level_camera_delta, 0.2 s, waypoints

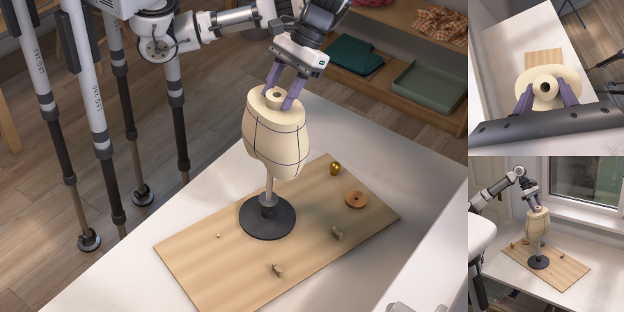R 88 721 877, -41 84 -35, -65 0 76, 45. Base. Camera 1121, 0 71 70, 100 0 0

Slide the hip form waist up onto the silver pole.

R500551500500500500490 B500500500
